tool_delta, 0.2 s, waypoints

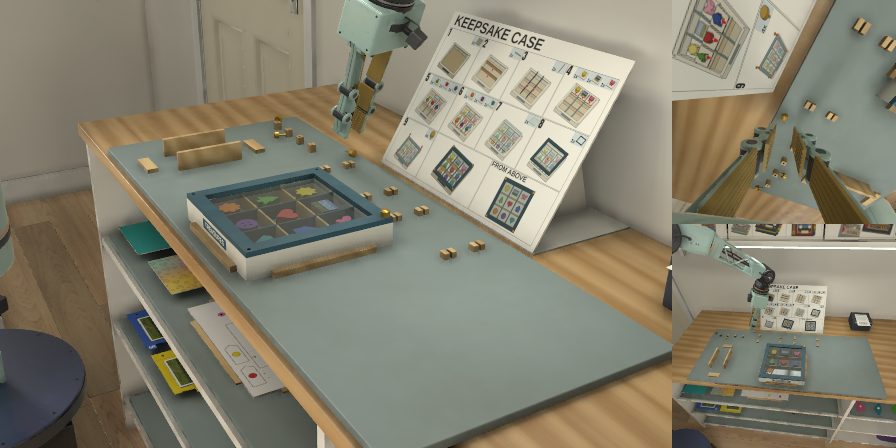R 25 465 1430, -24 94 22, -68 0 -74, 30. Base. Camera 546, 0 43 91, 100 0 0

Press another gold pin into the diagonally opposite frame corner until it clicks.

R501498504501499500500 B500500500
